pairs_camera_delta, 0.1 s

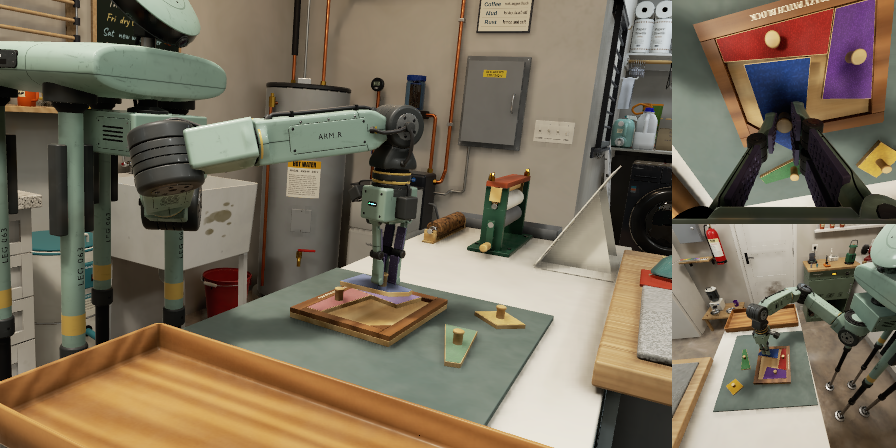R 80 82 969, -7 98 19, 71 -8 70, 15. Base. Camera 360, 7 -98 -19

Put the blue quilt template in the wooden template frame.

position x=-24 y=+18 z=-21 rotation rx=+0.0 ry=+0.7 rz=+0.5 grip=-15 | base forward=+0 left=+0 turn_left=+0.0
